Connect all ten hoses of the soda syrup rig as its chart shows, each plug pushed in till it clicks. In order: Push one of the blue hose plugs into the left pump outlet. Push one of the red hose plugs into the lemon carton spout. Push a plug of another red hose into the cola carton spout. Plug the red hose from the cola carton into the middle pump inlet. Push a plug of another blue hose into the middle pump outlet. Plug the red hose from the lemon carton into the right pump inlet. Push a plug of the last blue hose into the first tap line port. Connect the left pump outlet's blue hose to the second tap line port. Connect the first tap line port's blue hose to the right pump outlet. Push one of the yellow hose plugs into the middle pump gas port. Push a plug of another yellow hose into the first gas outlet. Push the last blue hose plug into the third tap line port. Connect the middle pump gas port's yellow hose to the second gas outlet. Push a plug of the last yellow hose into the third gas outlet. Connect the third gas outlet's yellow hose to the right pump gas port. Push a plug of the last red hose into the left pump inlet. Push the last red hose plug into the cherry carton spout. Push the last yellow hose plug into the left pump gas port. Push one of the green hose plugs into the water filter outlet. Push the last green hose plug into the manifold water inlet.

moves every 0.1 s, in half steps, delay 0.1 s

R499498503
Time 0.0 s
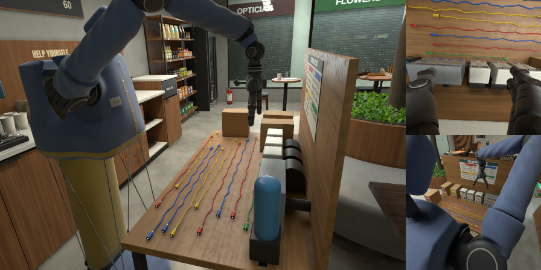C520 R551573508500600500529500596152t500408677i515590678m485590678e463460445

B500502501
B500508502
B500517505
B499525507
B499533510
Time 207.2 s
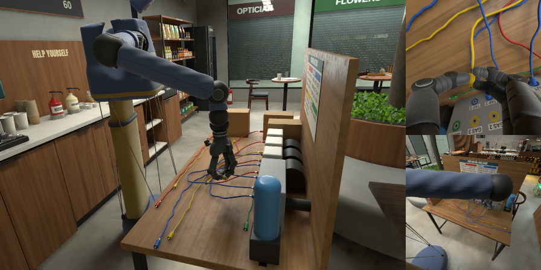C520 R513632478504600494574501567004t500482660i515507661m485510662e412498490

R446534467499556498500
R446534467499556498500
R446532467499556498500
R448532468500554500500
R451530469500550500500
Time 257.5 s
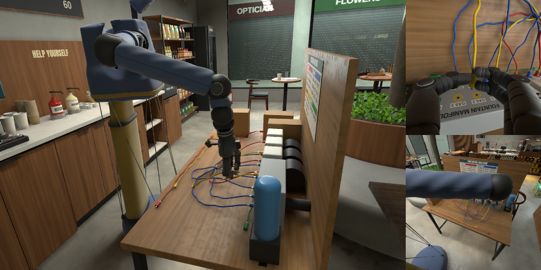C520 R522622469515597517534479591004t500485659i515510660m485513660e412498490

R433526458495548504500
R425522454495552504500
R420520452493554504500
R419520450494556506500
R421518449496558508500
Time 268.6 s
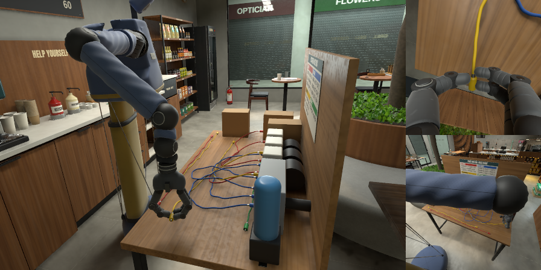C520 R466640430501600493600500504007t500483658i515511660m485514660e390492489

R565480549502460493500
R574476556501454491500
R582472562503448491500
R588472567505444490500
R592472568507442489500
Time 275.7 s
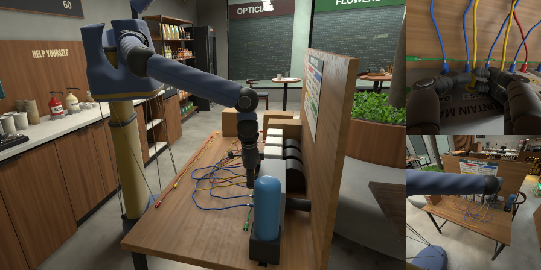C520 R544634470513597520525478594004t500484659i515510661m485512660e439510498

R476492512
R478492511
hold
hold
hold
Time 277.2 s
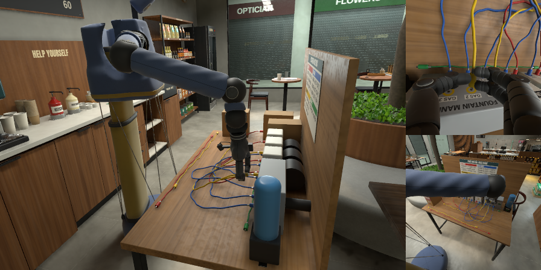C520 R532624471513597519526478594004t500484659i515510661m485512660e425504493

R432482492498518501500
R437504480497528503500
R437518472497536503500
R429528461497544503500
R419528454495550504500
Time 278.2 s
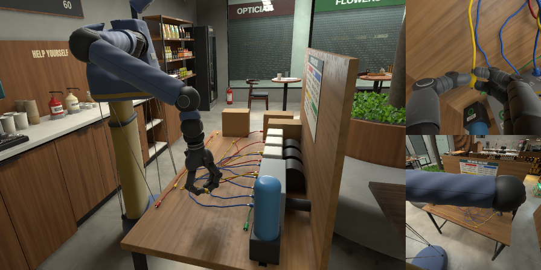C520 R494631451513599501584488552004t500484659i515510661m485512660e394493489

R412528448496558508500
R412536448497556509500
R416544453499554509500
R427548460499548509500
R436546463498540507500
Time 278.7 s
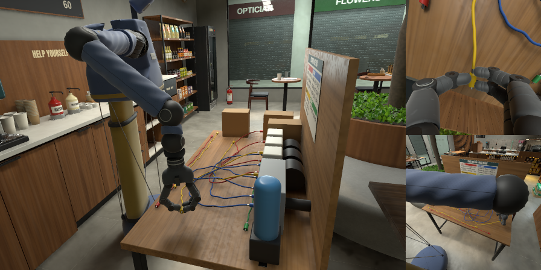C520 R472642437504600494600496505004t500484659i515510661m485512660e390492489

R452542473499530504500
R464540480499522504500
R479540492499514503500
R491538499
R496528501
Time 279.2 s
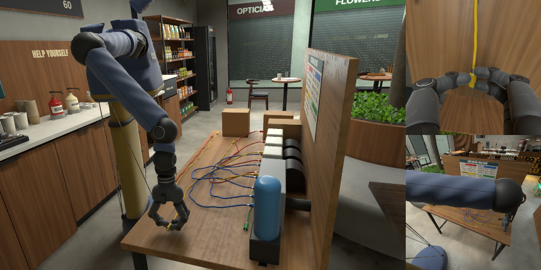C520 R462654431499600494599500483004t500484659i515510661m485512660e395496489

R497518503
R499508504
R499500503
hold
hold
Rt500521486i500482489
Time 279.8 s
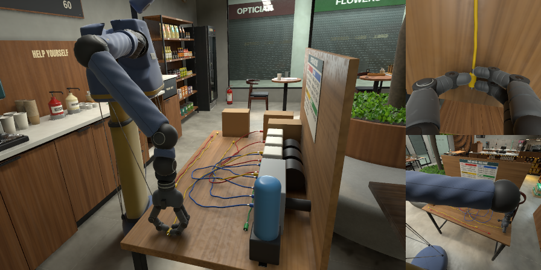C520 R462658431499600493599500483004t500484659i515510661m485512660e397499489

Rt500515490i500489492m500489493
Rt500501497i500503497m500501497
Rt500491501i500513499m500510499
Rt500490500i500514500m500511500
Rt500490501i500512501m500511501
Rt500496500i500505501m500505501
Rm500501500
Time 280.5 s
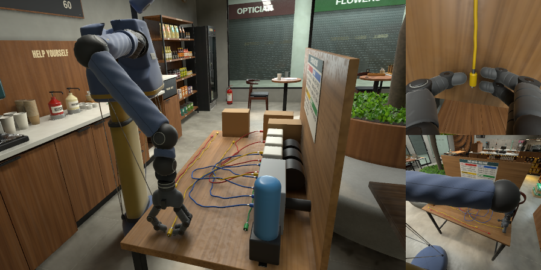C520 R462658431499600493599500483027t500475659i515523660m485524660e397499489

Rt500501500m500499500
hold
Ri500499500
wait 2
R499490503t500502499i500499500m500499500
R499482503t500508497i500494498m500494498
R499468503t500502499i500498499m500499499
R499456503t500507496i500493497m500494497
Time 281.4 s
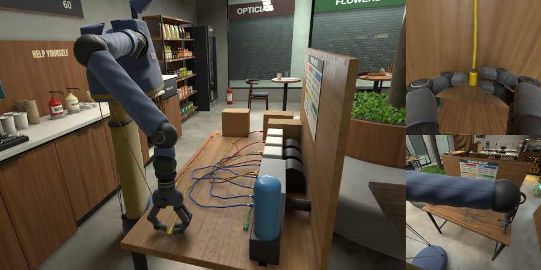C520 R462657431499600493599500483022t500478658i515522660m485522659e396498489

R499446503t500498501i500500501m500500501
R497444505t500502500i500497500m500497500
R502452506501500502500t500496503i500502502m500502502
R501466504t500498502i500502501m500501501
R504482505501498502500
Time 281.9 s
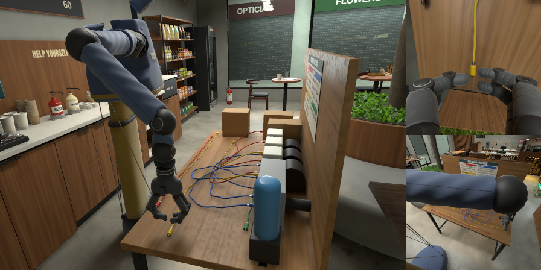C520 R462645431499600493599500483016t500480657i515518659m485519659e391492489

R502496506
R500514506
R497526503
R499526503
R498516501
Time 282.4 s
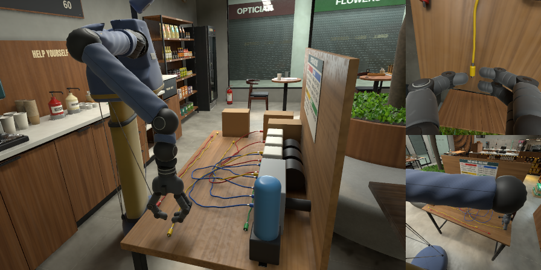C520 R463646432498600493599501484019t500478659i515520660m485520660e392493489

hold
R497498503
hold
hold
R499500503500496500500
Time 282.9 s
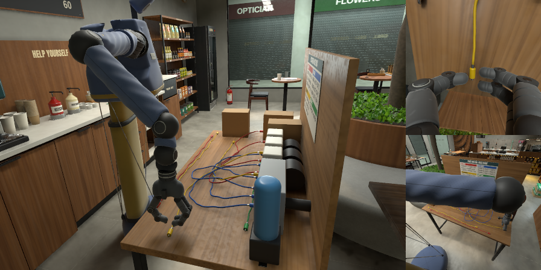C520 R463649432498600493599501484019t500478659i515520660m485520660e393494489

R499506503500492500500
R497512503500486500500
R495518504500480500500
R493520504500478500500
R493522504500482500500
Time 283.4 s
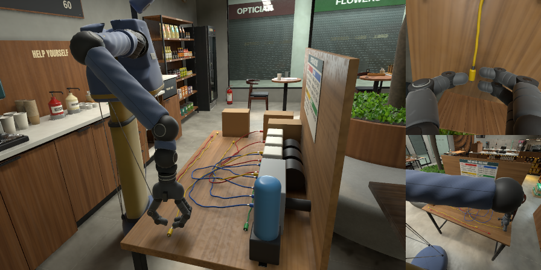C520 R463652432498600493600501494019t500478659i515520660m485520660e394496489

R495524504500488500500
R497524503
R499520503
R499514503
R499506503
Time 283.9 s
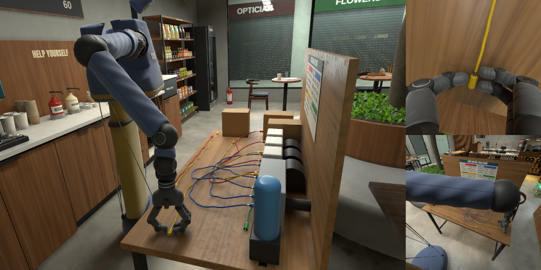C520 R462659432498600493600502503019t500478659i515520660m485520660e397499489

hold
hold
Rt500506500i500497501m500496500
hold
Ri500496501m500496500
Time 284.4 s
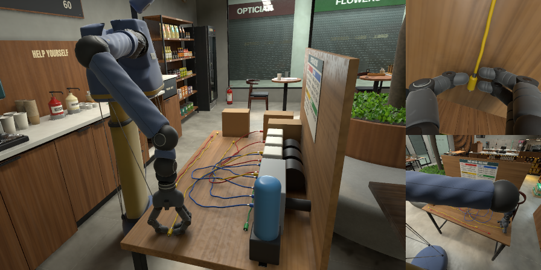C520 R462660432499600494600501503015t500481658i515519659m485518660e398499489

Rt500503500i500497501m500496500
Rt500498500i500496501m500501500
Rm500501500
Ri500496501
Ri500496501
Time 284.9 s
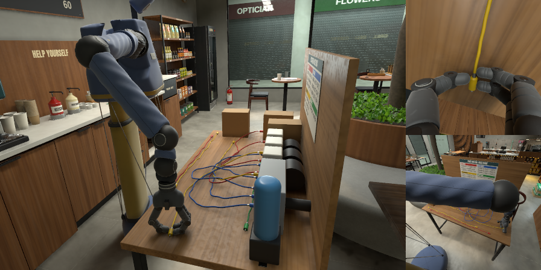C520 R462660432499600494600501503011t500482658i515515659m485517660e398499489

hold
Ri500496501
Ri500496501
Ri500496501
Rt500504499i500499500m500497499
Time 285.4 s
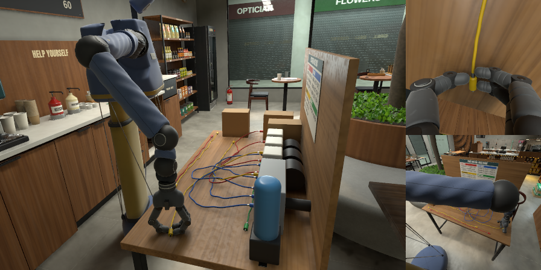C520 R462660432499600494600501503011t500481659i515511659m485517660e398499489

Rt500509496i500496498m500493497
Rt500512494i500493496m500491496
Rm500491496
hold
R496494501t500510495
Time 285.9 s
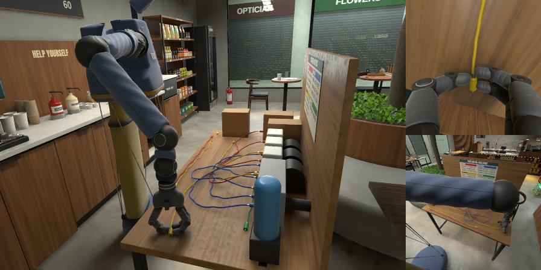C520 R462660432499600494600501503007t500484658i515511659m485516660e398499489

R497484503
R497472503
R497464503
R497462503t500507496i500494497m500493497
R499468503i500494498
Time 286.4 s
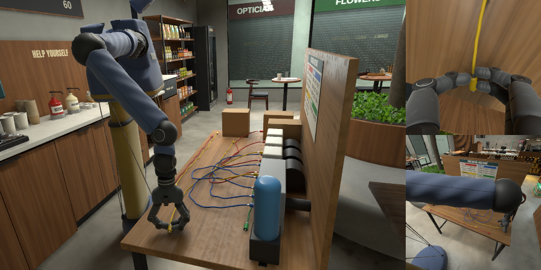C520 R462655432499600493600502503007t500484658i515511659m485516660e395497489

R498478501
R499486503
hold
hold
hold
R499490503
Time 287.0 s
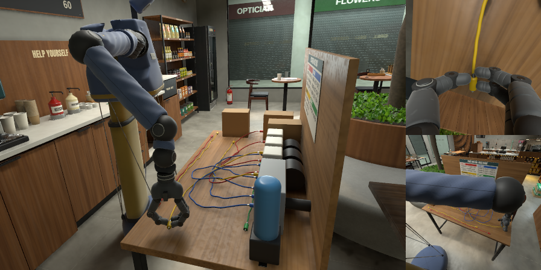C520 R462651432499600493600502503007t500484658i515511660m485516660e393495489

R499480503
R499462503
R501448504500498500500
R507446508499492498500
R522454516499486498500t500508496i500493496
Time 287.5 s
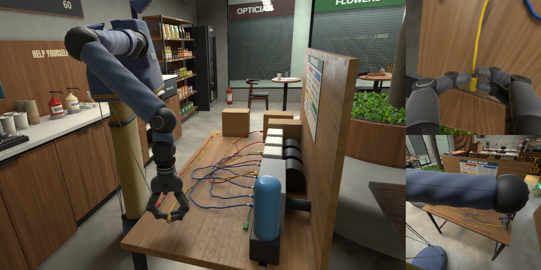C520 R463644433499600493600501504007t500484658i515511660m485516660e390491489

R536468527501478496500
R552476534503470495500
R566478542502462493500
R579478551501456491500t500509495i500492496m500492497
R585474557503450491500t500510494m500491496
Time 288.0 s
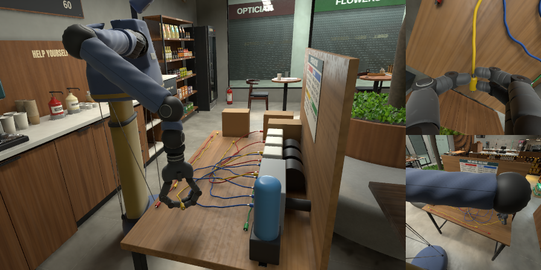C520 R476637441505600494596497529007t500484658i515511660m485516660e389489489

R592472561505446490500t500511494i500491495
R597472562507444489500
R597474562508444491500
R596472560508444491500
R596472560508444491500
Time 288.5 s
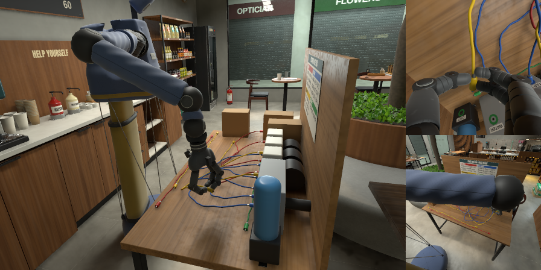C520 R500630457514599504569487571006t500484658i515511660m485515660e396494489

R591474556508448493500
R583476552509452495500e576534510
R572482543507460496500
R570488537505466496500
R565508528504476499500
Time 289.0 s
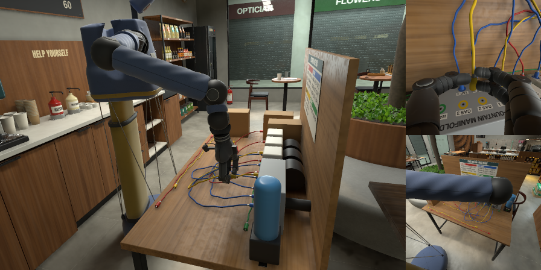C520 R522626470515597517533479592006t500484658i515511660m485515660e411501490

R559526515502486499500t500509495i500492496m500492496
R552536507t500507496i500493497m500493497
R540534502t500508496
R525524500
R513512500
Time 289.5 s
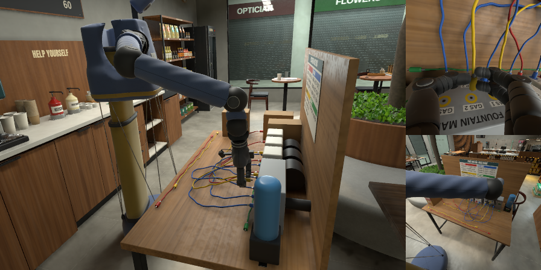C520 R536634472513597520525477594007t500484658i515511660m485515660e428509494

R504502501
hold
hold
hold
hold
R501496502t500509495i500492496m500492497
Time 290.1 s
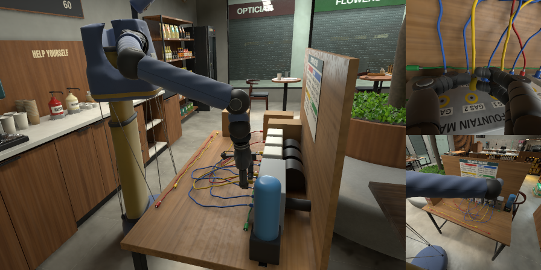C520 R538635472514597520525477594007t500484659i515511660m485515660e431511495

R504494501t500514492i500488493m500488494
R510494499501502502500t500514491
R514492498t500515491i500488493
R516494497m500488493
R514494498
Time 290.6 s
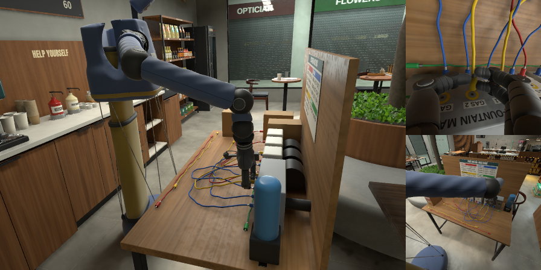C520 R540634471513597520526477594006t500485658i515511660m485515660e434512496

R512496498
R512496498t500514491i500487493m500487494
R516496497t500516490i500485492m500486493
R522494495t500518488i500484490m500484492
R524494497t500519487i500483489m500483491
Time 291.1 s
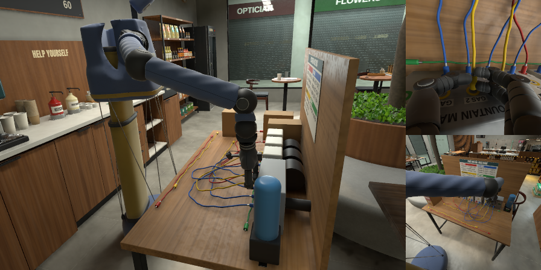C520 R542634470513597520526477594004t500486658i515510661m485515660e438513498

R526496496t500520487m500482491
hold
hold
hold
R515494500
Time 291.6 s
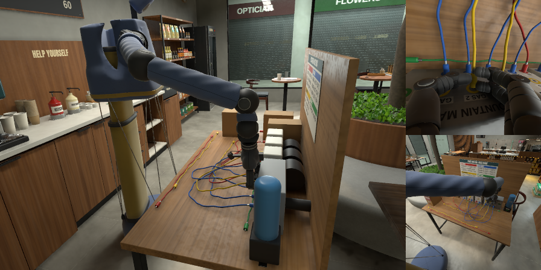C520 R544634470513597520526478594004t500486659i515510661m485515660e440514499

R511494501
R507492502
R503490503500498500500
R509492501
R516492499
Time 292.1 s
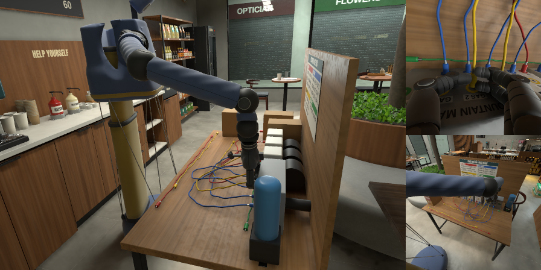C520 R544634470513597520525478594004t500486659i515510661m485514660e439513498

R520492498
R522492497
hold
hold
hold
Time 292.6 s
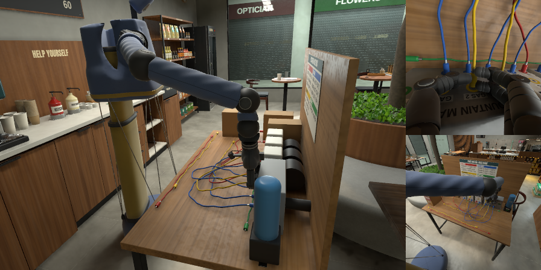C520 R544634470512597520525478594004t500486659i515510661m485514660e441514499

R513494500
R507494502
R499494504
R492494507
R486494509
R478494511
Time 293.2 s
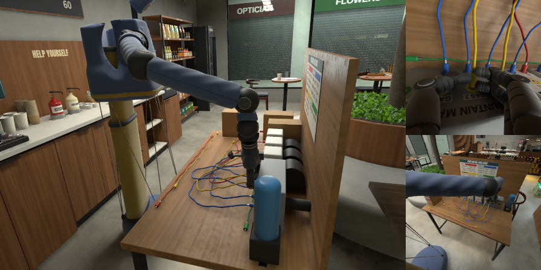C520 R544634470513597520525478594004t500485659i515510661m485514660e439513498

R476494512
R480494510
R487494506
R495496504
hold
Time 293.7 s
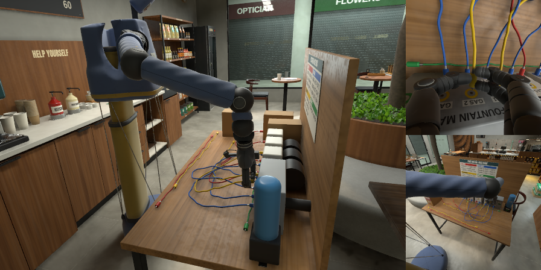C520 R540634471513597520525478594004t500485659i515510661m485514660e433512496

hold
hold
R494488502
R490478501
R481464500
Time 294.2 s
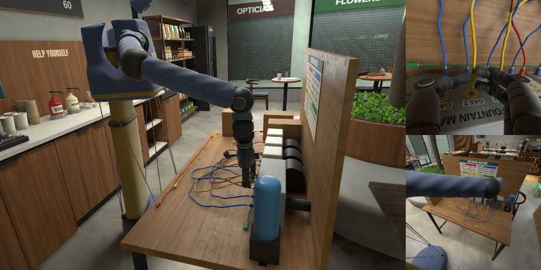C520 R540633471513597520525478594004t500485659i515510661m485514660e433512496

R471454501
R453448502
R437452505500504500500
R429464499500510500500
R432482492500518500500
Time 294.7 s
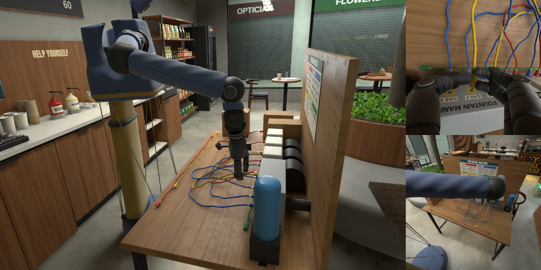C520 R531623471513597519526478594004t500485659i515510661m485514660e421505492

R438502482498526501500
R437518472497534503500
R430526463495544504500
R421528455493550504500
R412528452494554506500
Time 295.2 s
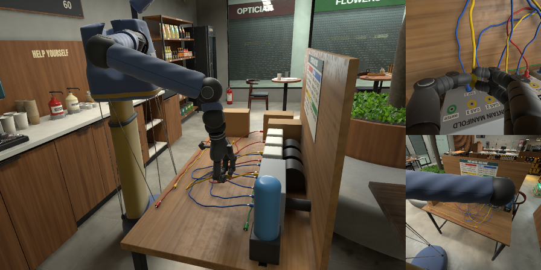C520 R514625464515598512550481585004t500485659i515510661m485514660e405498489

R409524451494556506500
R409522451494558506500
R409522449494558506500
R411524448496558508500
R411528450496556508500
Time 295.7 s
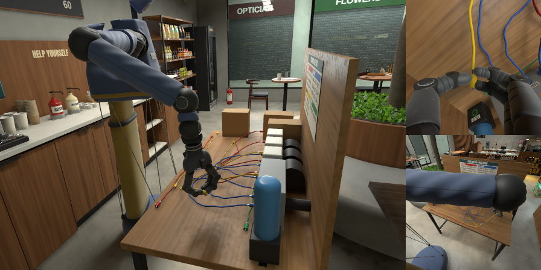C520 R491632450513599499586489550004t500485659i515510661m485514660e393491488

R411538450497556509500
R416544453499554509500
R426548458499548509500
R436548463498540507500
R450546474499532504500
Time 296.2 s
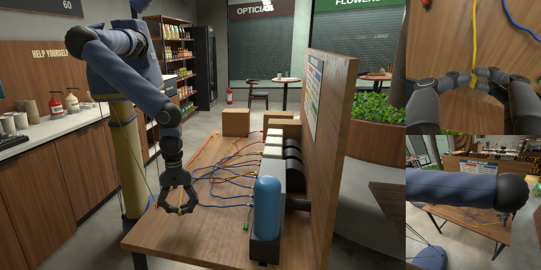C520 R470643437503600494600497503004t500485659i515510661m485514660e391491489

R462542480499524503500
R481540491499512503500
R491538499
R497530503
R498518501
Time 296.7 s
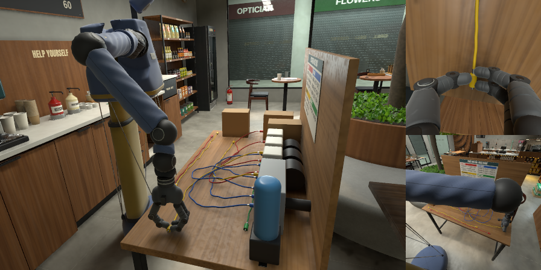C520 R462656432499600494599500486004t500485659i515510661m485514660e396497489

R499508503
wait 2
Rt500521485i500482489
Rt500514490i500489493m500489493
Rt500500497i500502497m500501497
Rt500490501i500512500m500509500
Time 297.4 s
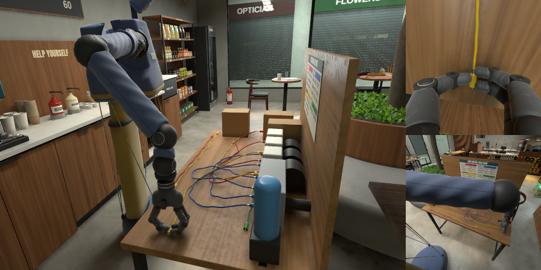C520 R462658431499600493599500486004t500485659i515510661m485514660e397499489

Rt500489501i500514500m500510500
Rt500489502i500513501m500510501
Rt500496499i500505500m500504500
Rt500500499m500501500
hold
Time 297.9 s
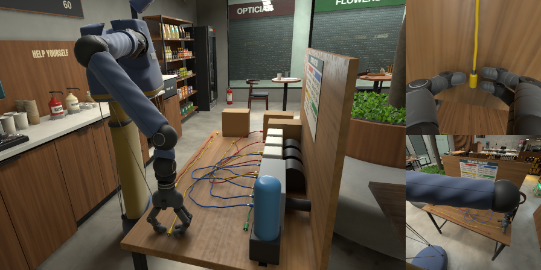C520 R462659431499600493599500486028t500474659i515524660m485524660e397499489

Ri500499500
R499496503
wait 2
R499490503t500501499i500499500m500499500
R499482503t500508497i500494498m500494498
R499466503t500502499i500499500m500499500
R499454503500502500500t500508496i500493497m500493497
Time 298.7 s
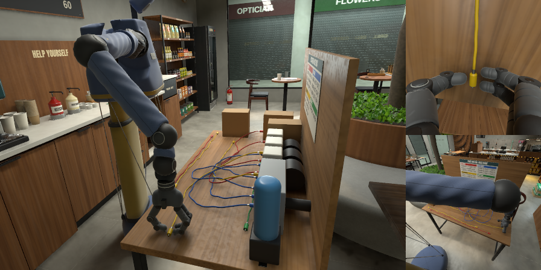C520 R462658431499600493599500486023t500477658i515522659m485523659e396498489

R499446503t500499502i500500501m500499501
R499444504t500503499i500496499m500497499
R499454504t500496503i500502502m500502502
R501464504501502502500
R501482504501504502500t500497502
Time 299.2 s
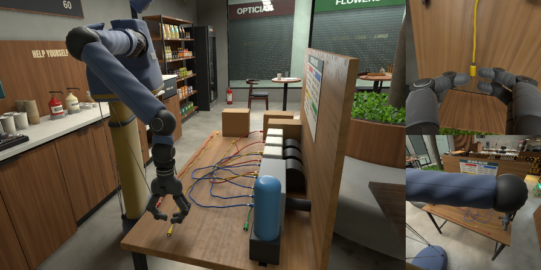C520 R462646432499600493599500485015t500481657i515518659m485519659e391491489

R503496503
R501514504
R499526503
R499524503
R496514501
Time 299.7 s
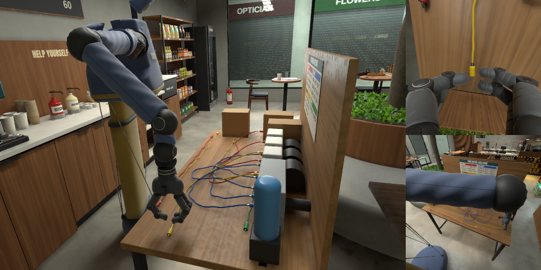C520 R463647432498600494599501483019t500478659i515520660m485520660e393493489

R497506503
hold
hold
hold
R499498503498498501500
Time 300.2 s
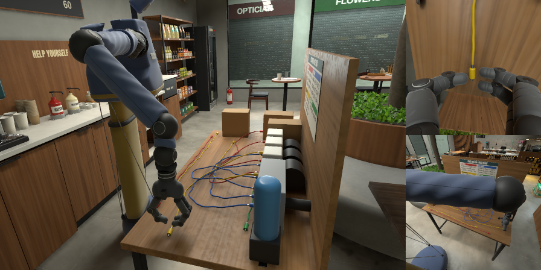C520 R463650432498600493599501483019t500478659i515520660m485520660e394494489

R497504503498492501500
R495512504500484500500
R495516504501478502500
R495518504500476500500
R495520506500478500500
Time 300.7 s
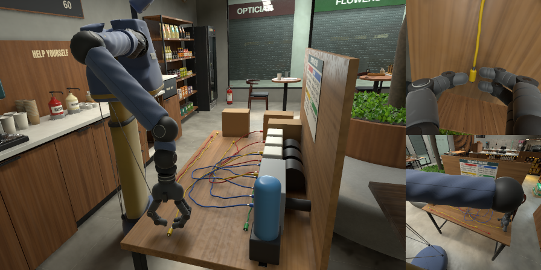C520 R463653432498600493600502496019t500478659i515520660m485520660e394495489

R495522504500486500500
R499524503500494500500
R499522503
R499518503
hold
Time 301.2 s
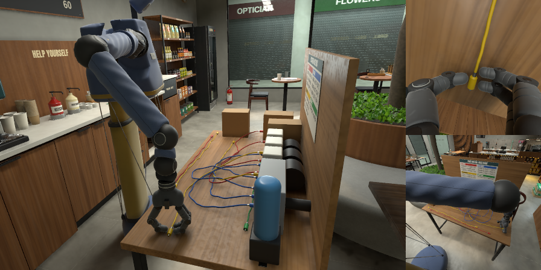C520 R462660433499600493600502504019t500478659i515519659m485520660e397499489

hold
Rt500505500i500498501m500496500
Rt500506500i500497501m500495500
hold
Rt500503500i500497501m500495500
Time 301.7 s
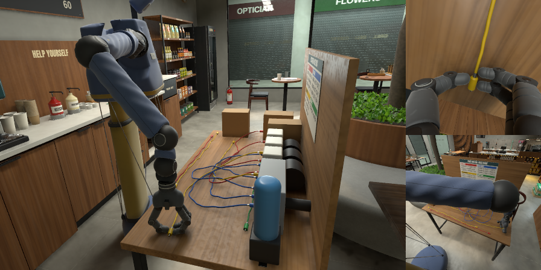C520 R462660433499600493600501504012t500483658i515517658m485517660e397499489

R495502504t500498500m500501500
Ri500497501m500501500
hold
Ri500497502
Ri500497502
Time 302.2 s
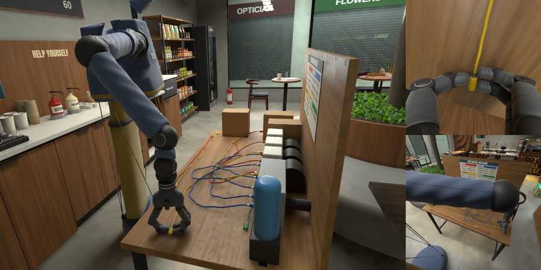C520 R462660433499600493600501504012t500482658i515515658m485517660e397499489

Ri500502502
Rt500504499i500499500m500497499
Rt500508496i500496498m500493497
Rt500511495i500493498m500491496
R496496501i500493498
